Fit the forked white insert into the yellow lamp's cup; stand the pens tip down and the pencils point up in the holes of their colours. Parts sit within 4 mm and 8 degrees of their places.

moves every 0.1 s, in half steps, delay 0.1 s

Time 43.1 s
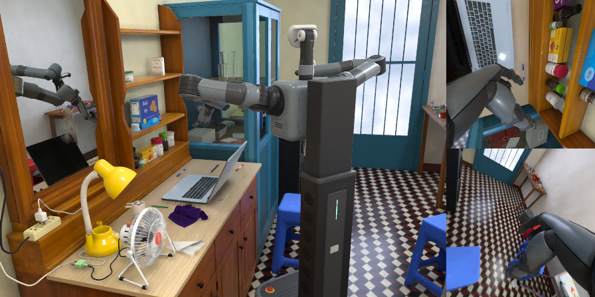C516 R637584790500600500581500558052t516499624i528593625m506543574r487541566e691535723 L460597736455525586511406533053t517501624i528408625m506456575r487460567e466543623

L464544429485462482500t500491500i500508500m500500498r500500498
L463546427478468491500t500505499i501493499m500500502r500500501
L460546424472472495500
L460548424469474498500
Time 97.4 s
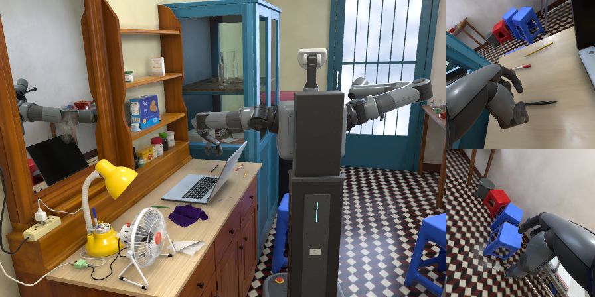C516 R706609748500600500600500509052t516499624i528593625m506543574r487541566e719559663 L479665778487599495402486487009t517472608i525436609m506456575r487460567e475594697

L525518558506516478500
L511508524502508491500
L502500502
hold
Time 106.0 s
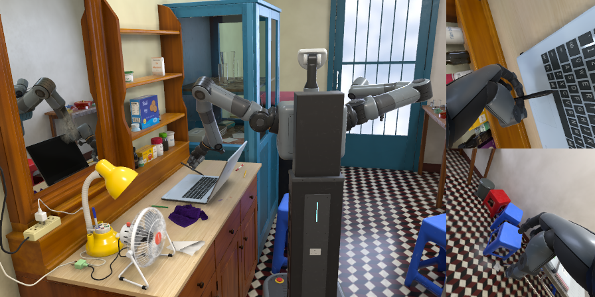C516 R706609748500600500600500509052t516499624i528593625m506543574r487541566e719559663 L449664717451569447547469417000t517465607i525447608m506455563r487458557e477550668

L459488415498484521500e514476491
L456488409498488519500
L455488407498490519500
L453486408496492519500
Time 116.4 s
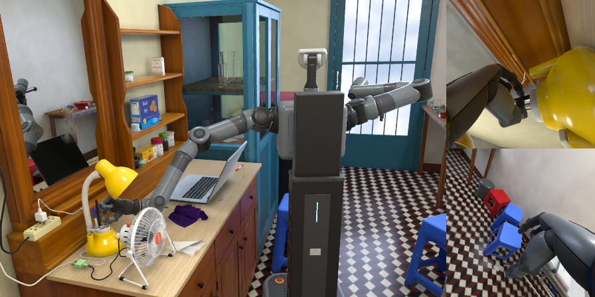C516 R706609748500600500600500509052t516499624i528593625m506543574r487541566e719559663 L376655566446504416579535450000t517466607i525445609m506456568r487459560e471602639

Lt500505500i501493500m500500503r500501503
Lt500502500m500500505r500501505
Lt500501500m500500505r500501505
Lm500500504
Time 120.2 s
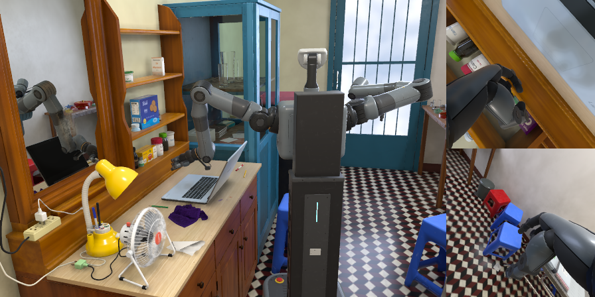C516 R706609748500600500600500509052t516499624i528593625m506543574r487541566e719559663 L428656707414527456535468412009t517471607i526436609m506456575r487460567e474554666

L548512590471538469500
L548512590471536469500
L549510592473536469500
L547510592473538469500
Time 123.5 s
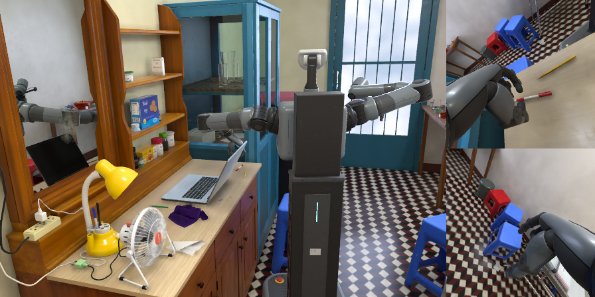C516 R706608748500600500600500509052t516499624i528593625m506543574r487541566e719560663 L515666783490599505401490505009t517471607i526436609m506456575r487460567e478598702

L517504515496504493500
hold
hold
hold
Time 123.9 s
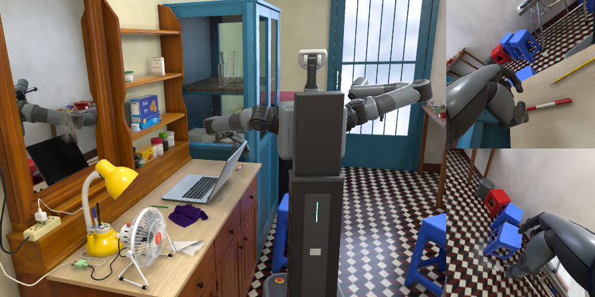C516 R706609748500600500600500509052t516499624i528593625m506543574r487541566e719560663 L522668788500600500400500510009t517471607i526436609m506456575r487460567e484603709

hold
Le500490502
Le499472506
Le498458511
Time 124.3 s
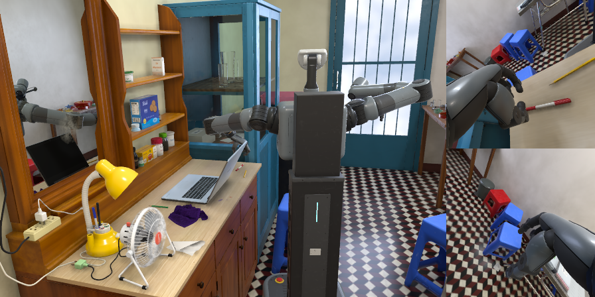C516 R706609748500600500600500509052t516499624i528593625m506543574r487541566e719560663 L522668788500600500400500510009t517471607i526436609m506456575r487460567e484602709

Le498456511
Le500458510
Le505462515
Le507462513
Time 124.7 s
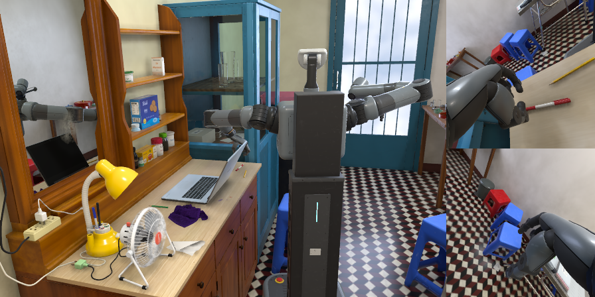C516 R706609748500600500600500509052t516499624i528593625m506543574r487541566e719560663 L522668788500600500400500510009t517471607i526436609m506456575r487460567e484593712

Le509460514
Le509464514
Re502502500 Le514466515
Le511474514
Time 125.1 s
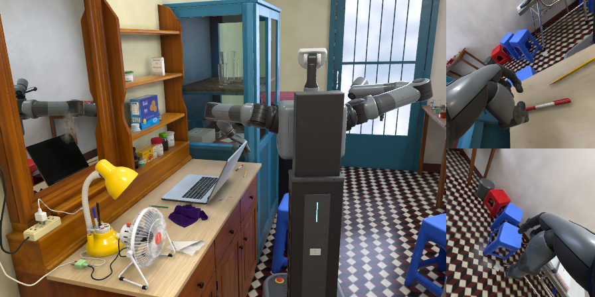C516 R706609748500600500600500509052t516499624i528593625m506543574r487541566e719559663 L522668788500600500400500510009t517471607i526436609m506456575r487460567e486584715

hold
hold
hold
hold
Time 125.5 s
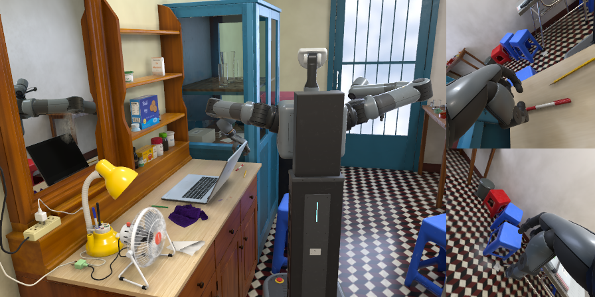C516 R706609748500600500600500509052t516499624i528593625m506543574r487541566e719559663 L522668788500600500400500510009t517471607i526436609m506456575r487460567e488581716

hold
L526498515
L552496532
L560498542500502500500
L554502542e543508540
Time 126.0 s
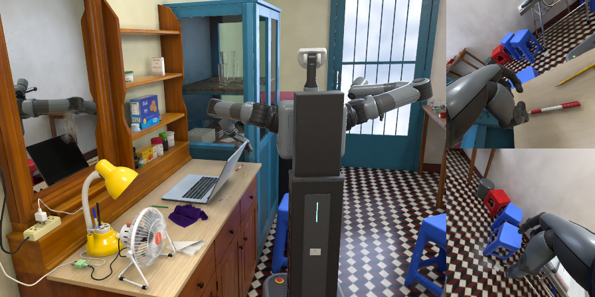C516 R706608748500600500600500509052t516499624i528593625m506543574r487541566e719559663 L527667791500600500400500510009t517471607i526436609m506456575r487460567e491582719

L532500526e530502524
L510498508
hold
hold
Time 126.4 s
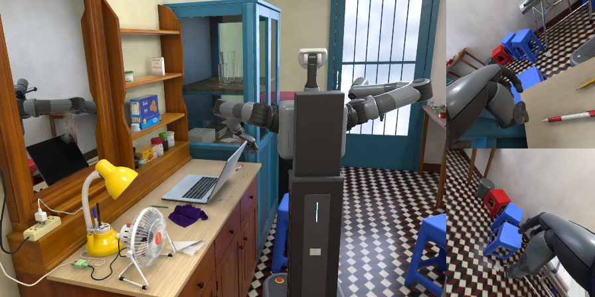C516 R706609748500600500600500509052t516499624i528593625m506543574r487541566e719559663 L535668797500600500401500511009t517471607i526436609m506456575r487460567e497584725

hold
hold
L487524507500498500500
L474548514500496502500
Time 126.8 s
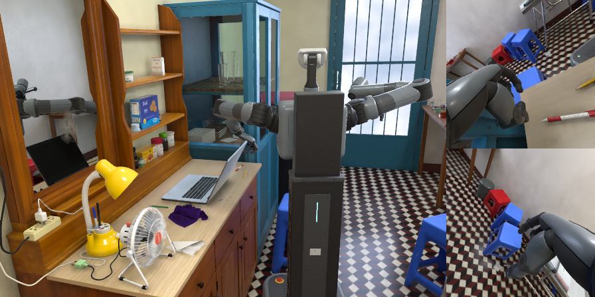C516 R706609748500600500600500509052t516499624i528593625m506543574r487541566e719559663 L535668797500600500401500510009t517471607i526436609m506456575r487460567e498585725

L470558515500494502500
L473554516502494500500
L478548511502496500500
L485542507500498500500
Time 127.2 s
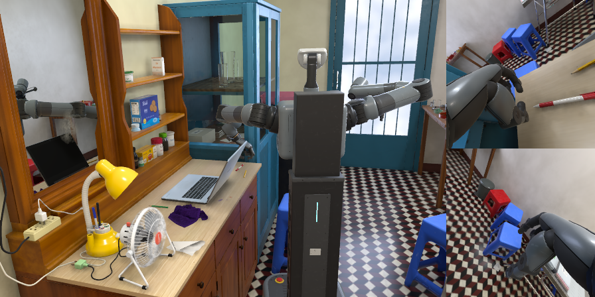C516 R706609748500600500600500509052t516499624i528593625m506543574r487541566e719559663 L528680801500600500400500506009t517471607i526436609m506456575r487460567e502594727

L493532504
L498524500
L498514500
hold
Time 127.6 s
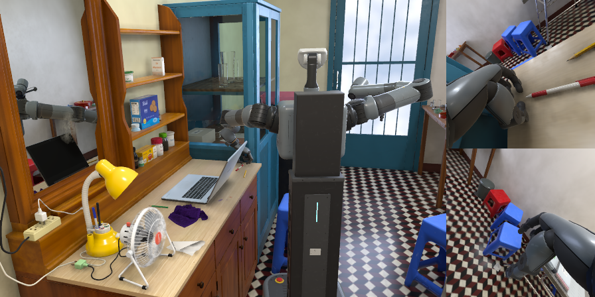C516 R706609748500600500600500509052t516499624i528593625m506543574r487541566e719559663 L527686801500600500400500506009t517471607i526436609m506456575r487460567e506598729

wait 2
L500504500
L500508500
hold
Lt499500501
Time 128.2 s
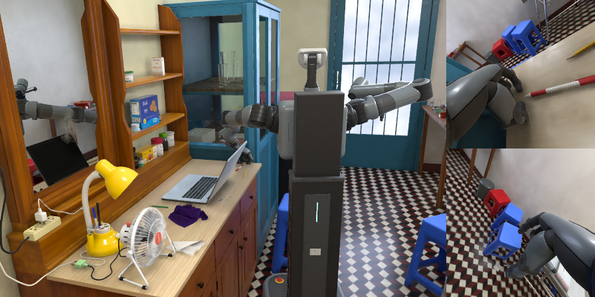C516 R706608748500600500600500509052t516499624i528593625m506543574r487541566e719559663 L527687801500600500400500506009t518471607i526436608m506456575r487460567e506599729

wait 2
L500506500i500500501
L500504500t499501502
hold
Li500499501
hold
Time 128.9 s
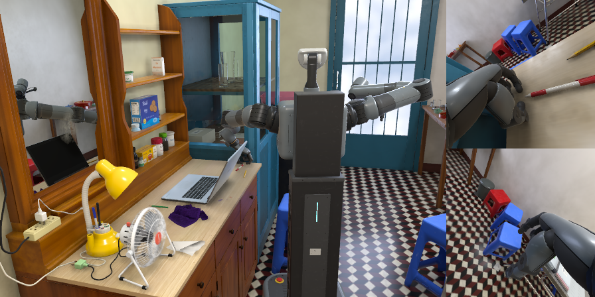C516 R706608748500600500600500509052t516499624i528593625m506543574r487541566e719559663 L527686801500600500400500506008t517471608i525436609m506456575r487460567e506599729

hold
Lt500496500i500505500
hold
Li499505500
Li500505500
Lt500498500i500505500
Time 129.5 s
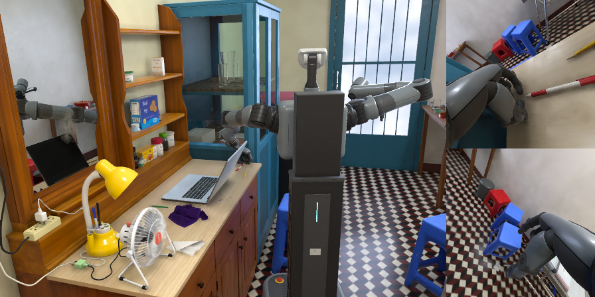C516 R706609748500600500600500509052t516499624i528593625m506543574r487541566e719559663 L527687801500600500400500506002t517468607i525441609m506456575r487460567e506599729

Li500505500
Lt500497500i500504500
Lt500497501i500504501
Lt500497501
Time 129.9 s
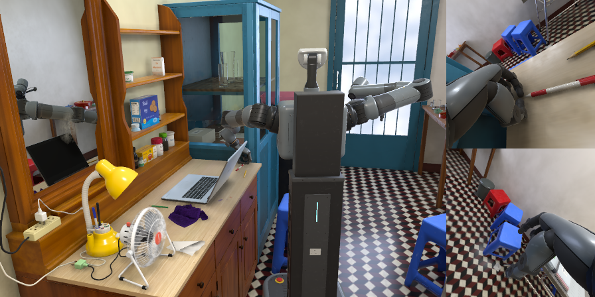C516 R706608748500600500600500509052t516499624i528593625m506543574r487541566e719559663 L527687801500600500400500506000t517464607i524448608m506456575r487460567e506599729

L498504500t500497501
Lt500496500i500501500
Lt500496500
Lt500496500
Lt500501500
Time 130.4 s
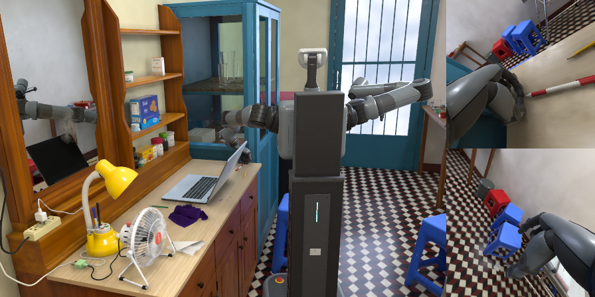C516 R706608748500600500600500509052t516499624i528593625m506543574r487541566e719559663 L527686801500600500400500506000t517461607i524449609m506456575r487460567e506599729

Lt501498499i500504498m500500498r500500499
Lt501497498i500505497m500500497r500500497
Lm500500497
Lm500500497r500500497
Lm500500497r500500497
Lm500500497r500500497
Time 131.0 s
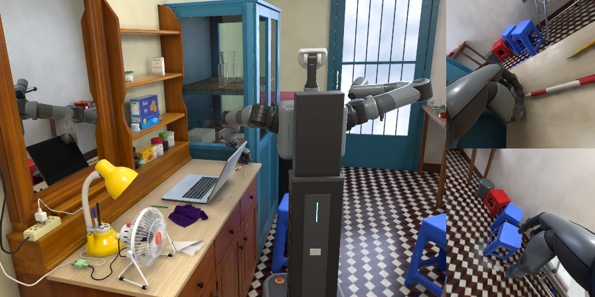C516 R706609748500600500600500509052t516499624i528593625m506543574r487541566e719559663 L527687801500600500400500506000t518461606i524450608m506456571r487460563e507599729

Lm500500497r500500497
L500500498m500500497r500500497
L497492495m500500497e487482495
L493484485m500500497r500499498
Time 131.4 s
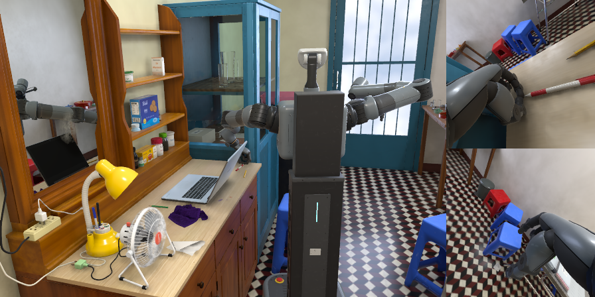C516 R706609748500600500600500509052t516499624i528593625m506543574r487541566e719559663 L527687801500600500400500506000t517461607i524450608m506456567r487460559e505598728

L487482470m500500497
L485482460m500499498r500499499
L485476460r500499499
L490466473r500499499
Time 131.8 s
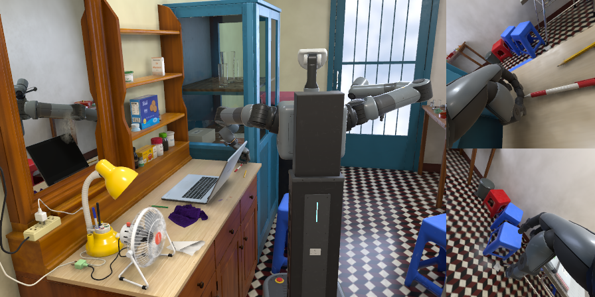C516 R706608748500600500600500509052t516499624i528593625m506543574r487541566e719560663 L524683794500600500400500506000t517461607i524450608m506456564r487459557e495591722

L496454489r500499499
L500460498
L500480500t500499500i500502500m500500501r500500501
Lm500500502r500501502
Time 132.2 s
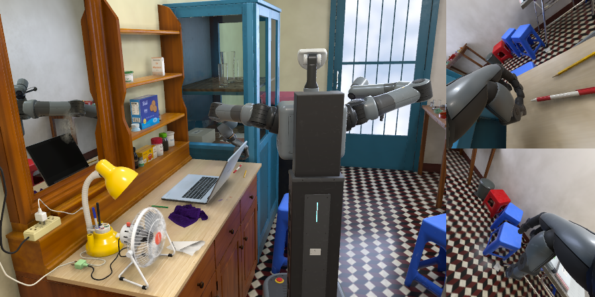C516 R706609748500600500600500509052t516499624i528593625m506543574r487541566e719560663 L523675792500600500400500506000t517461607i524450608m506455564r486457556e491586720

Lt500499500i500501500m500501503r500501503
Li500501499m500501503r500501503
L478496493500496500500t500500499i500500499m500500503e492488493
L437486483500490500500t500504500i500494500m500500504r500501504
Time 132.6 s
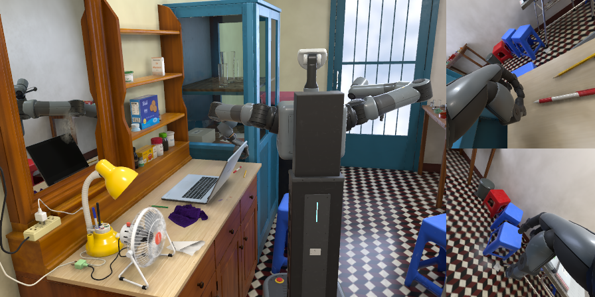C516 R706609748500600500600500509052t516499624i528593625m506543574r487541566e719560663 L523675792500600500400500506000t517461607i524450609m506456567r487459559e491586720

L405478476500484500500t500509500i501488500m500500506r500501505
L396478472500484498500t500509501i501487500m500500506r500501506
L398478473500484498500e471484461
L400478475498484500500e477484470
